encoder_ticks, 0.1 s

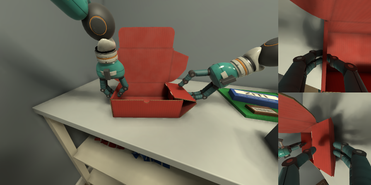R joints 71 71 -83 91 -32 32 -89, 531 -187 904, 28 75 -60, -1 -63 -78, 44, tips 0 -31 146, 12 30 147, -12 30 147. L joints 117 35 -127 93 -83 39 -15, 532 93 883, 28 0 -96, -2 -100 0, 3, tips 0 10 145, 12 -10 146, -12 -10 146. Torso joints 483. Base. Head 0 28. Camera 199 0 1067, 88 0 -47, 0 -100 0
2859,2861,1102,3078,1679,2413,1033,44,0,-31,146,12,30,147,-12,30,147,3380,2452,607,3102,1106,2492,1879,3,0,10,145,12,-10,146,-12,-10,146,483,0,0,2048,2049,2366

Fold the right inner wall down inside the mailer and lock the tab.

3011,2851,964,3134,1547,2356,1210,44,0,-31,146,12,30,147,-12,30,147,3380,2452,605,3104,1102,2489,1883,0,0,-19,126,12,17,130,-12,14,133,481,0,0,2048,2049,2366
